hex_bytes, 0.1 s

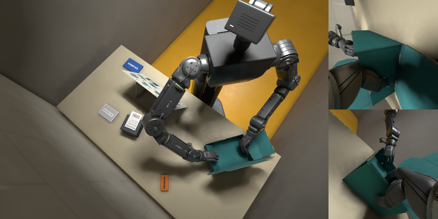R 215 1209 127, 29 94 -19, 94 -24 22, 29, tips 13 20 104, 17 61 105, 4 62 105, -11 59 102, -23 60 91. L 436 1229 167, 28 62 -73, 96 -15 24, 0, tips 13 -34 104, 18 -45 106, 4 -43 105, -11 -41 102, -22 -39 92. Base. Camera 1264, -5 94 35, 100 6 0

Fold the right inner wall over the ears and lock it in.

7F37EA8267FB79B7F9E0980080C7F78017F07FB8008008008007EC800800800800800800800800800800FFF800800800800800800800800800800800800800800800800800800
